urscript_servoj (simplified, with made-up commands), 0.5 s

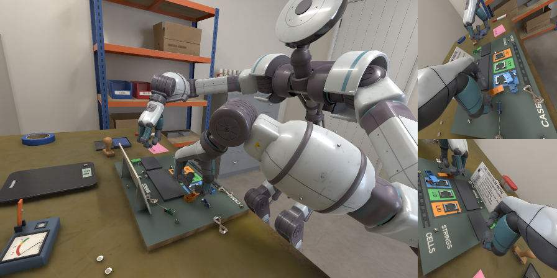R joints 99 62 -66 119 -111 60 -164, 696 -194 71, 1 0 -100, 77 64 0, 3, tips 24 41 133, 27 75 136, 9 54 93. L joints 82 45 -44 113 77 -76 -18, 678 106 48, 0 0 -100, -34 94 0, 9, tips 24 -37 133, 26 -79 135, 9 -54 93. Torso joints 289. Base. Camera 918 526 357, -53 -79 -31, -84 53 9
right: servoj([1.7272, 1.0799, -1.1528, 2.0764, -1.9377, 1.0466, -2.8610])
right: rq_move(249)
right: set_thumb([0.024, 0.041, 0.133])
right: set_index([0.027, 0.075, 0.136])
right: set_middle([0.009, 0.054, 0.093])
left: servoj([1.4240, 0.7777, -0.7675, 1.9779, 1.3371, -1.3187, -0.3071])
left: rq_move(235)
left: set_thumb([0.024, -0.037, 0.133])
left: set_index([0.026, -0.079, 0.135])
left: set_middle([0.009, -0.054, 0.093])
set_torso([0.289])
set_base([0.000, 0.000, 0.0000])

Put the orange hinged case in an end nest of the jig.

right: servoj([1.7259, 1.0808, -1.1525, 2.0752, -1.9380, 1.0437, -2.8632])
right: set_thumb([0.024, 0.042, 0.133])
right: set_middle([0.008, 0.054, 0.093])
left: servoj([1.4136, 0.7685, -0.7805, 1.9617, 1.3264, -1.3147, -0.3238])
left: set_middle([0.009, -0.055, 0.093])
